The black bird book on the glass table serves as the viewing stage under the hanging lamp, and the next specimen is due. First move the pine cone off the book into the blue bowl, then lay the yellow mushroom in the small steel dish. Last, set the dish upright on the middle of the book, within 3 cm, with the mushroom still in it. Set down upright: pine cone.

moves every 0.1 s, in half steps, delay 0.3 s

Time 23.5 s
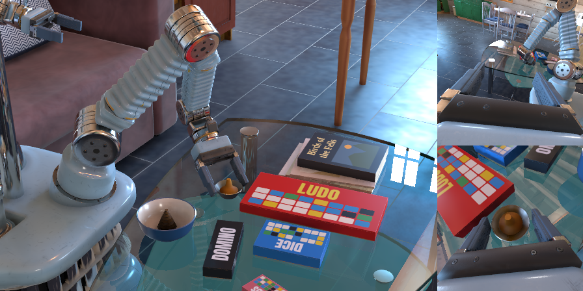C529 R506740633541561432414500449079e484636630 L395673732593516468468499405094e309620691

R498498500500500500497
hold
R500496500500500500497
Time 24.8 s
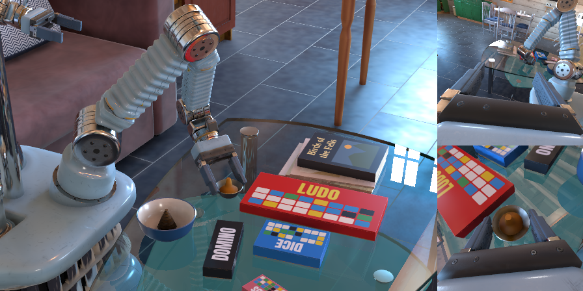C529 R506738634540561432414500448069e483636630 L395673732593516468468499405094e309620691

R569442532500474500500
R591466542500466498500
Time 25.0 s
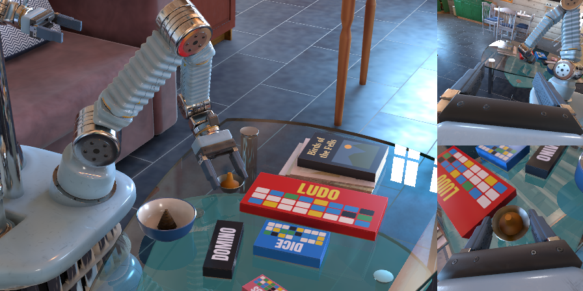C529 R507734634541562433415500447069e479633628 L395673732593516468468499405094e309620691

R598480545500462498500
R600490549500460498500
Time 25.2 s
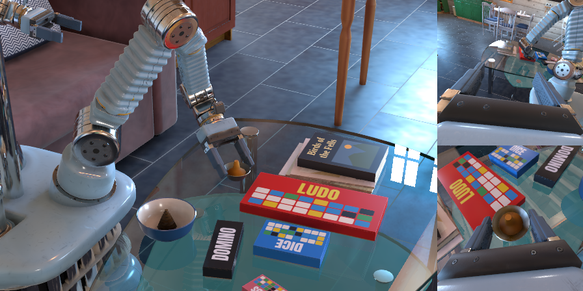C529 R512726637546562436419500441069e472627627 L395673732593516468468499405094e309620691

R602494549500460500500
R602494551500460500500e529520495
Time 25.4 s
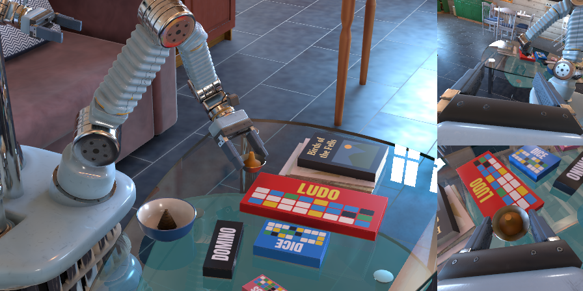C529 R522724641554562443427500432069e470627626 L395673732593516468468499405094e309620691

R600492551500460498500
R602492551502460498500
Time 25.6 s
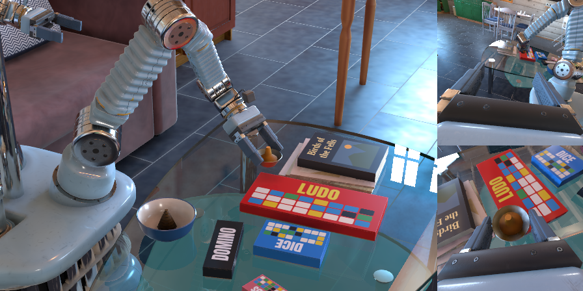C529 R530723645560562449435500424069e472628626 L395673732593516468468499405094e309620691

R598494551502460498500
R598494551500460498500
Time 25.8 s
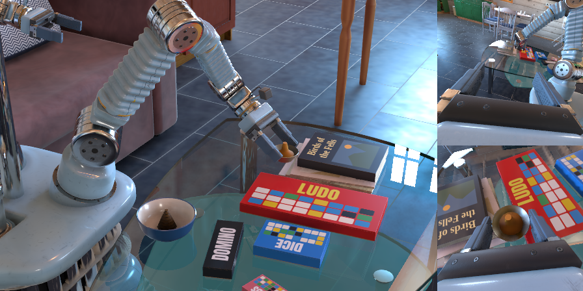C529 R544722652567562460449499414069e475629626 L395673732593516468468499405094e309620691

R598496551500460498500
R592502548502462500500
